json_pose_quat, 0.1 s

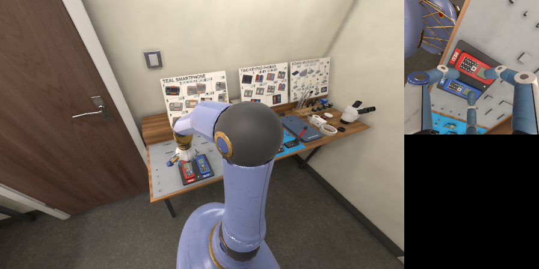R 400 70 75, 0 -1 -100, 100 3 0, 51, tips 0 -33 136, 29 17 137, -29 17 137. Base. Camera 18 124 648, 68 -23 -69, -32 -95 0
{"arm": {"position": [0.400, 0.070, 0.075], "rotation": [0.002, 0.698, 0.716, -0.003], "gripper": 0.051, "thumb": [0.000, -0.033, 0.136], "index": [0.029, 0.017, 0.137], "middle": [-0.029, 0.017, 0.137]}, "base": [0.000, 0.000, 0.000]}

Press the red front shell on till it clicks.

{"arm": {"position": [0.384, 0.066, 0.105], "rotation": [0.002, 0.698, 0.716, -0.004], "gripper": 0.064, "thumb": [0.000, -0.040, 0.142], "index": [0.035, 0.020, 0.143], "middle": [-0.035, 0.020, 0.143]}}
